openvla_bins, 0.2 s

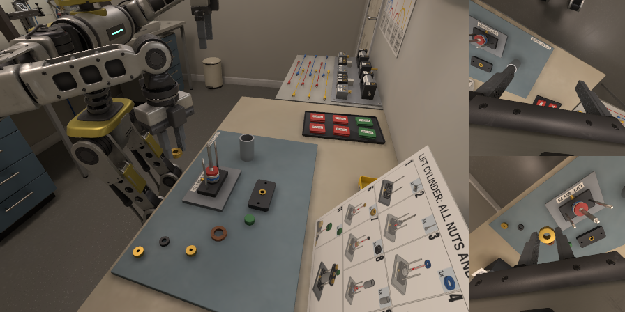R -137 -15 569, 5 80 60, 63 -49 60, 28. L -86 -359 763, 5 80 60, 7 -60 80, 110. Base. Camera 526, -5 -80 -60

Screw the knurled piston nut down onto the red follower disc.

148 101 135 125 77 90 0 128 128 128 128 128 128 255 128 128 128
